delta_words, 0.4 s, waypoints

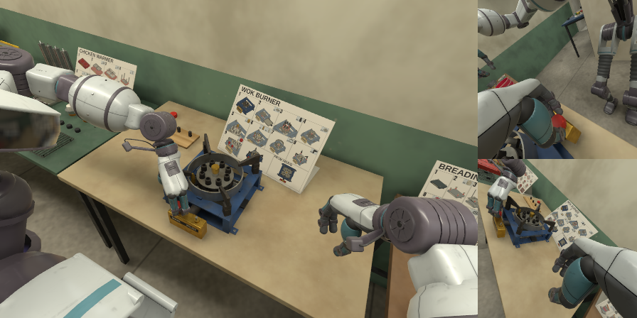R 255 527 319, 0 100 -1, -13 1 99, 36, tips 21 30 153, 34 86 154, 9 87 154. L -157 668 502, 0 100 0, -54 0 84, 28, tips 21 -33 153, 33 -80 155, 9 -82 154. Base. Camera 768, 4 68 74, 100 -6 0

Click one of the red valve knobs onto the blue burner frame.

R right 0 open 1t500500500i500499500 L down 6 close 15t503474492i499512497m499513495 B499500500
